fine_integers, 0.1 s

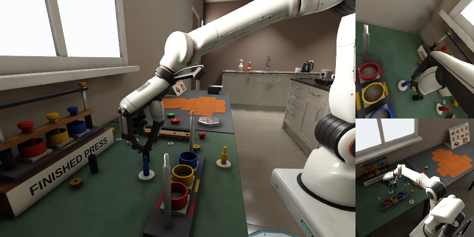R 624 17 102, 0 0 -100, 88 47 0, 0, tips 22 54 174, 24 78 175, 9 61 104, -14 57 92, -30 56 83. Base. Camera 509 453 337, 4 -94 -33, -100 -4 0
62439,1734,10213,-16147,-26939,54,0,2234,5418,17428,2352,7843,17540,867,6135,10387,-1418,5713,9240,-3018,5556,8345,0,0,0

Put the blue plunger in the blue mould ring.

62431,1764,10131,-16166,-26946,69,553,2143,4656,17622,2245,8644,17757,867,6135,10587,-1422,5798,9385,-2950,5531,8482,2,4,0
